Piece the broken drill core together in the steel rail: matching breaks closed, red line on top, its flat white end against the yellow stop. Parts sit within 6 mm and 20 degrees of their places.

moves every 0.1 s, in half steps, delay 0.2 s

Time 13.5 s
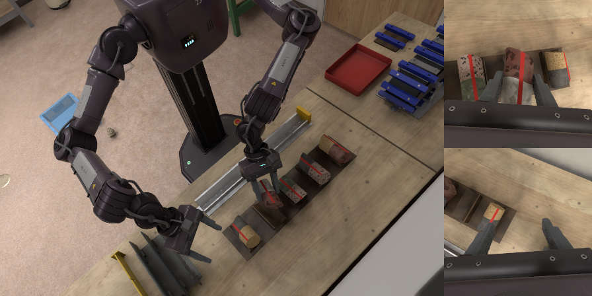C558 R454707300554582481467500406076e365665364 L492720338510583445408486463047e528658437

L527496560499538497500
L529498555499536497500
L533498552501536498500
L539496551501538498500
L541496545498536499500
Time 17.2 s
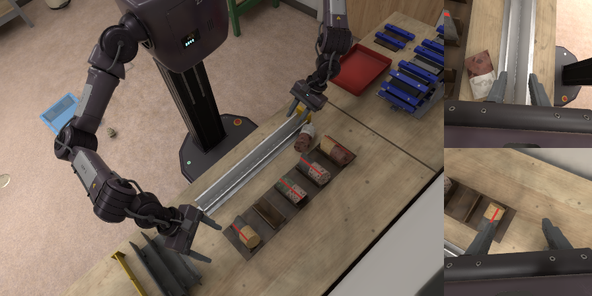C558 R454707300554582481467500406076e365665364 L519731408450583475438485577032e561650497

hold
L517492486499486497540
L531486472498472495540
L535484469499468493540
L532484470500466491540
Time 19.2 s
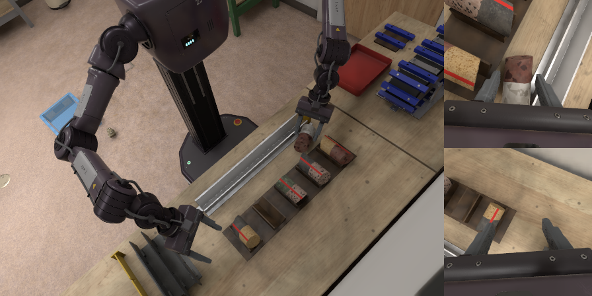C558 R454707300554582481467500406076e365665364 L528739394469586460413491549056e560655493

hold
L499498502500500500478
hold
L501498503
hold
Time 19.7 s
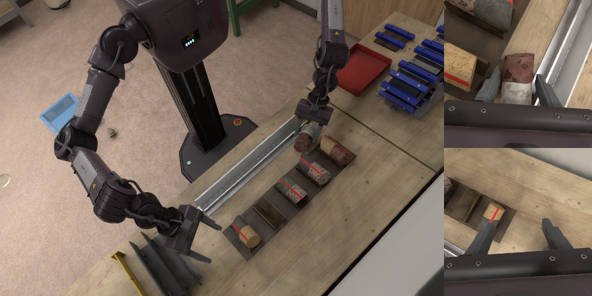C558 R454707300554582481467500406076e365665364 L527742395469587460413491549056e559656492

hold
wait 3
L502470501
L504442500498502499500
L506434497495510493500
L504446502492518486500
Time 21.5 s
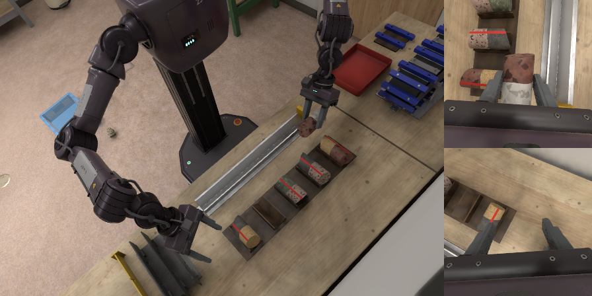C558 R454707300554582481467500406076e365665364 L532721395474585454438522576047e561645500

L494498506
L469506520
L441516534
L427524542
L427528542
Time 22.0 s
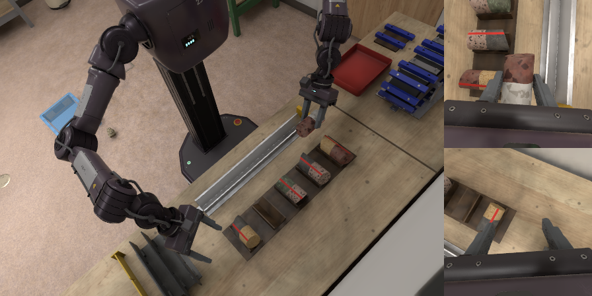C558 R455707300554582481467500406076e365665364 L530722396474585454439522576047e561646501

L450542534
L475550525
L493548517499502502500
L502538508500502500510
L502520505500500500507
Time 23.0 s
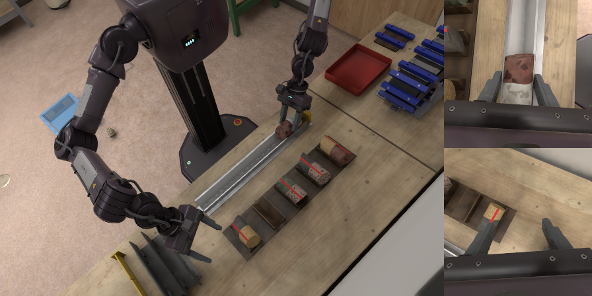C558 R454707300554582481467500406076e365665364 L515738406473585454439522576055e560653504

hold
L501498503500500500507
hold
hold
hold
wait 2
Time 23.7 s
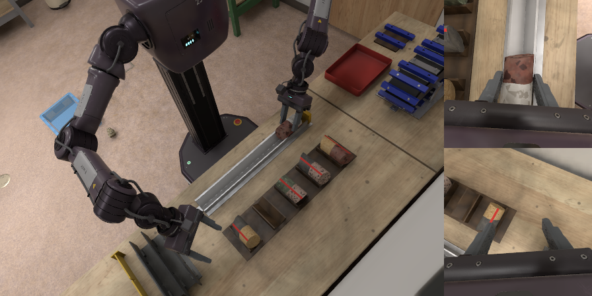C558 R454707300554582481467500406076e365665364 L515738406473585454439522576054e560653504

L499498502504500502500
L496496500516498509500
L496496500526498514500
L497498501529498518500
L500498500528498520500
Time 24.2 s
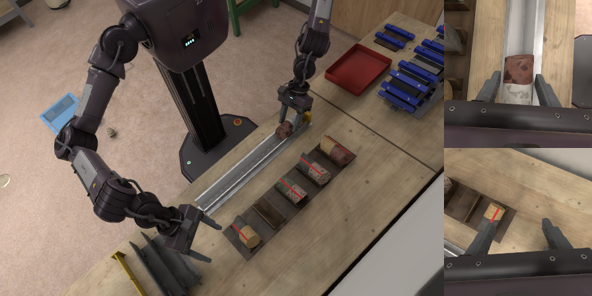C558 R454707300554582481467500406076e365665364 L514737406470587461438513577054e560653501

L499498502527500521500
L499498502525500521500
L501498503525500521500
L501498503522500519500
L499498502512500511500
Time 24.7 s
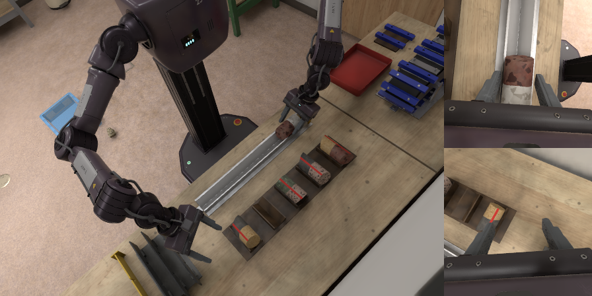C558 R454707300554582481467500406076e365665364 L514737406453587483438481576054e560653488

hold
hold
L500500504498500499480
hold
hold
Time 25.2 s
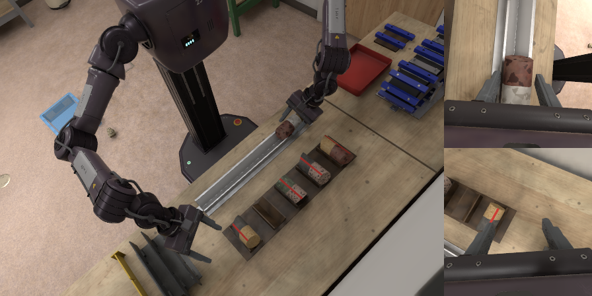C558 R454707300554582481467500406076e365665364 L514737406447584490439471574054e559653483

hold
hold
hold
L500498504497502496500
L500498504488502489500
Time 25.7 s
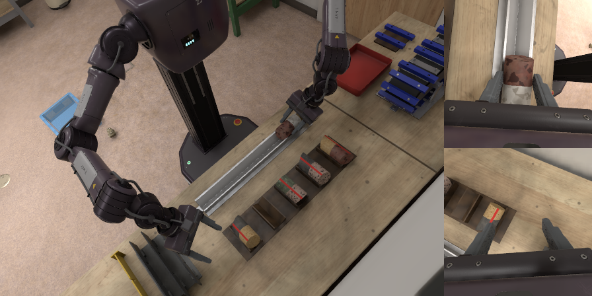C558 R454707300554582481467500406076e365665364 L514737406448584490439471574047e559653483

L500498504477500483500
L501498503476500482500
L501498503477500480500
L499498502477500480500
L499498502476500482500
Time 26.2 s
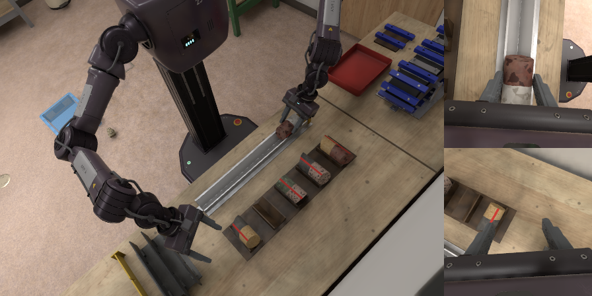C558 R454707300554582481467500406076e365665364 L514737406459588476437491577047e560653490

L499498502476500482500
L500496504477500480500
L500498504477502480500
L499498502479502484510
L501498503489500492507
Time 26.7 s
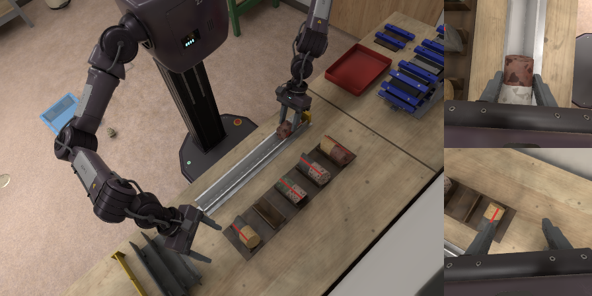C558 R454707300554582481467500406076e365665364 L514737406476587456438521576047e560653501

hold
L499496502
hold
hold
L499500502504500505500
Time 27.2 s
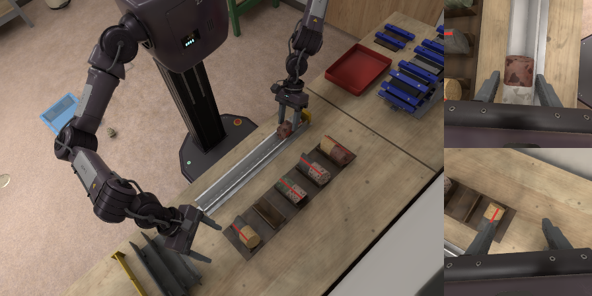C558 R454707300554582481467500406076e365665364 L514737406480584450440530574054e559654505

L501500503512500511500
L501500503521500516500
L499500502523500520500
L500498500525500521500
L501500503525500521500e502490454
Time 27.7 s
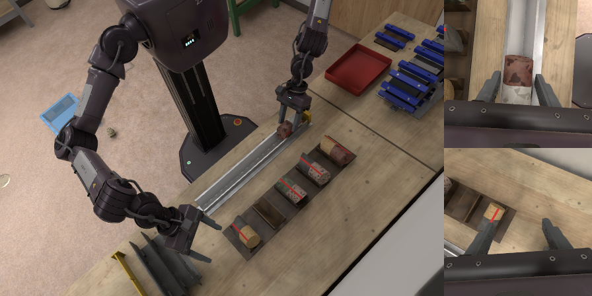C558 R454707300554582481467500406076e365665364 L514737406472587459437516576054e560653502

L501498503523500520500
L501498503524500518500
L499498502524500518500
L499500502523502520500
L501500503520500518500
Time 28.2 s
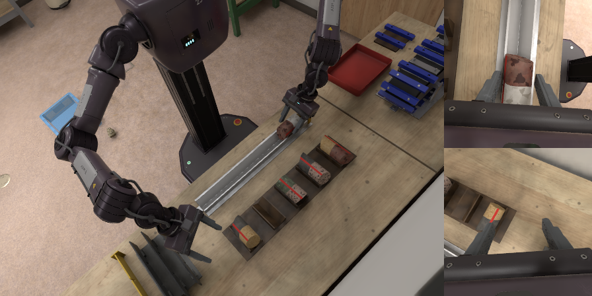C558 R454707300554582481467500406076e365665364 L514737406456588480437486576054e560652490

hold
hold
L498498504
L499498502500500500480
hold
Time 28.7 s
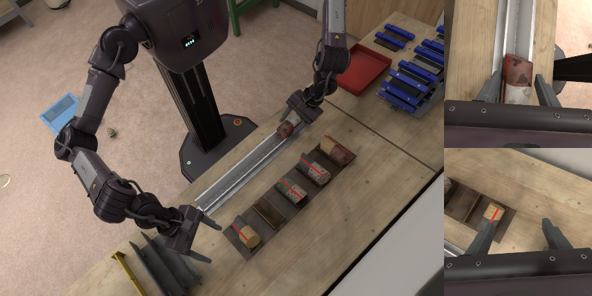C558 R454707300554582481467500406076e365665364 L514737406448585490439471574054e559652483

hold
hold
hold
hold
L500498504495502497500
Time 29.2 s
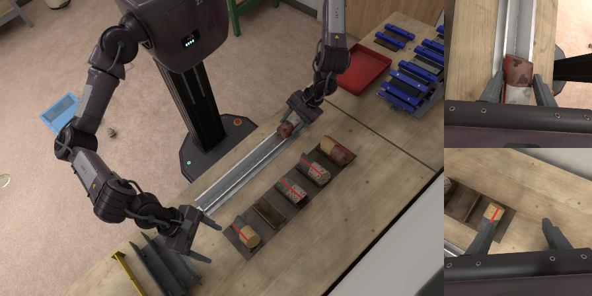C558 R454707300554582481467500406076e365665364 L514737406448585490439471574047e559652483

L500498504488502489500
L500498504480500482500
L500498504477500480500
L500500504476500482500
L499500502476500482500
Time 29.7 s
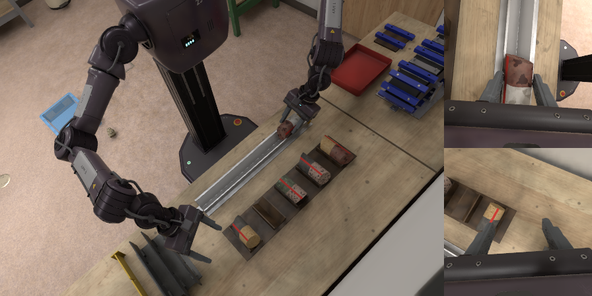C558 R454707300554582481467500406076e365665364 L514737406456588480437486577047e560652488

L499498502477500480500
L499498502477502480500
L501500503476502482500
L501500503476500482500
L501498503480500482510
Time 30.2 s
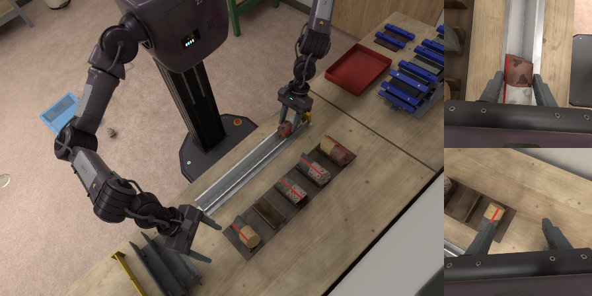C558 R454707300554582481467500406076e365665364 L514737406472587460438515577047e560652499

L501498503490500490507
hold
hold
hold
hold
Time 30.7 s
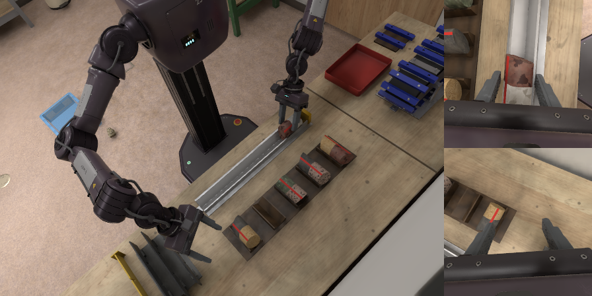C558 R454707300554582481467500406076e365665364 L514737406481584450440530574054e559653505

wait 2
L501500503510500510500
L503500504520500518500
L504500502523500520500
L501500503525500521500
L499498502525500521500
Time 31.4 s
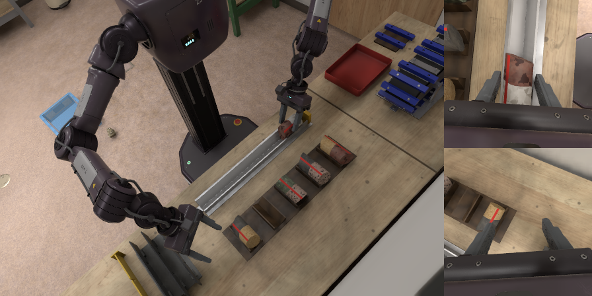C558 R454707300554582481467500406076e365665364 L515737406473587458438517576054e560653502

L499498502524500518500
L500498504524500518500
L501498503523500520500
L500498500525500521500
L499500502523500520500
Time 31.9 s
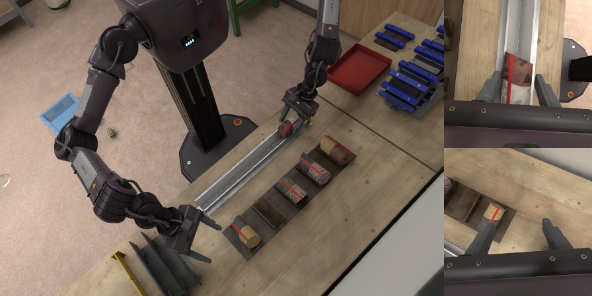C558 R454707300554582481467500406076e365665364 L515737406457588479437487577054e560653492

L499500502514500512500
hold
L500498504
L500498504498500499480
L501498503
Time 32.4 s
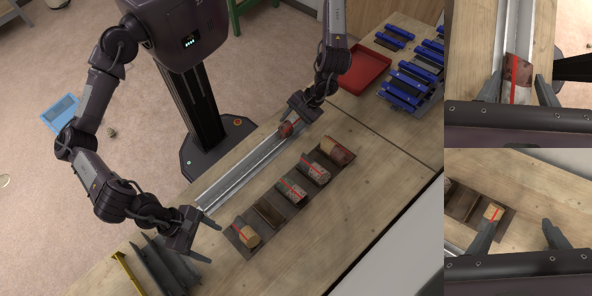C558 R454707300554582481467500406076e365665364 L515737406447584491440470574054e559653483

hold
hold
hold
hold
L500500504498502499500
L502500505489502492500
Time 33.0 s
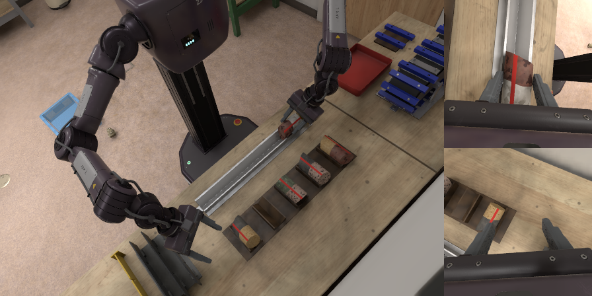C558 R454707300554582481467500406076e365665364 L515737406447584490439470574047e559653483

L506498510480500482500
L509500512477500480500
L508500511477500480500
L508498511477500480500
L508498511476502480500
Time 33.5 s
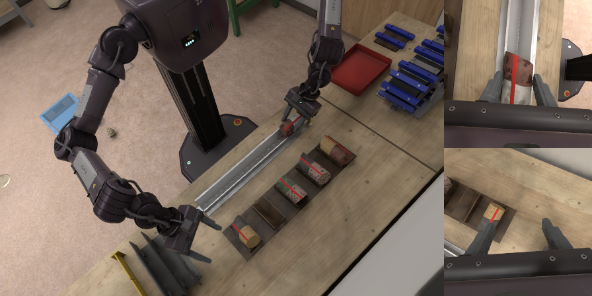C558 R454707300554582481467500406076e365665364 L516737407458588477437489577047e560653491

L509500509476502480500
L509500509475500479500
L509500509475500479500
L509498509478500481500
L509500509488500489500
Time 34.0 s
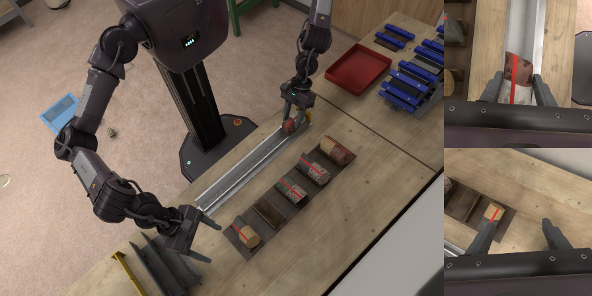C558 R454707300554582481467500406076e365665364 L518737409475587457438520576047e560652505

L507500508
L505500507
L505500507500500500521
hold
hold
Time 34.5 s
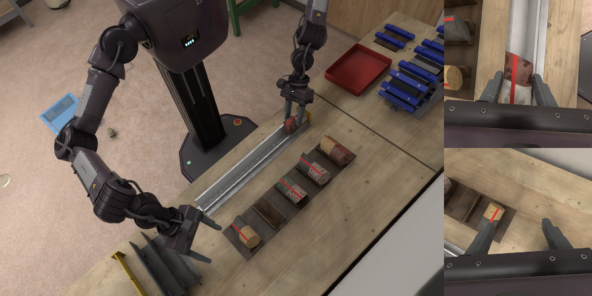C558 R454707300554582481467500406076e365665364 L519737410480584450440530574047e559652512

hold
hold
hold
hold
hold
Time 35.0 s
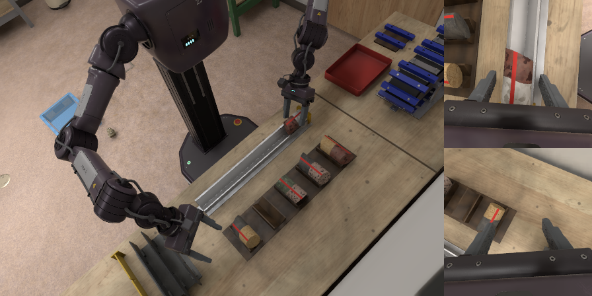C558 R455707300554582481467500406076e365665364 L520737411481584450440530574068e558652513

hold
R528512520503502499500 L502466501499494502500e503484504
R560524537505504498500 L507432504502486505500e503470511
R578528549505504498500 L523422508503476506500
R581528556505504498500 L539428512504470509503
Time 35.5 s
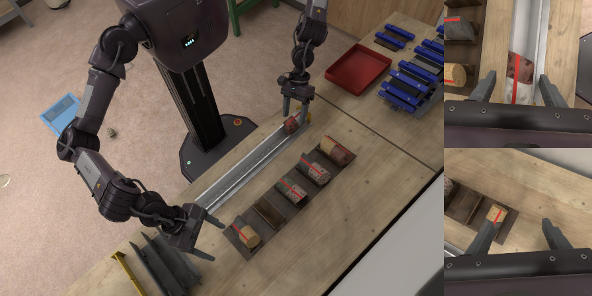C558 R459709303555582482466502406076e366666364 L520732411481584449437530572068e559651513

R584526559505506498500 L553444515503468511500
R583524561505506498500 L563462518503468511504
R581520564504506500500 L566474520501468510500
R578518565504506500500 L569480519501468510500
R577514567503504499500 L567482518501468510500
